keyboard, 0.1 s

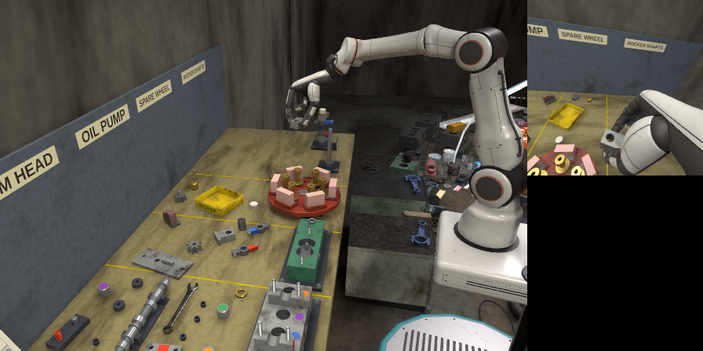R 101 487 1356, -25 90 -35, -82 0 58, 12, tips 22 44 176, 23 90 177, 9 64 89, -14 61 79, -31 59 72. Camera 737, -2 46 89, 100 4 0

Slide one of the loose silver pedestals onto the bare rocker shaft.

> d14 f4 w19 q4 x12
